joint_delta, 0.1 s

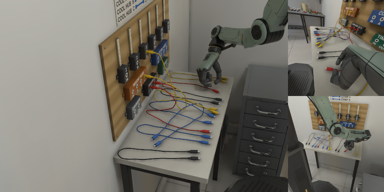R joints 27 17 58 33 -103 -92, 436 -65 25, -39 11 -91, 30 95 -1, 8, tips 22 37 128, 24 75 130, 8 53 90, -13 48 80. Torso joints 762. Base. Camera -223 1052 780, 61 -59 -53, -72 -69 -6

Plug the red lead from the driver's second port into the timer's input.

R476510475464485441501t500500500i500499500m500500500r500500500 B500500500
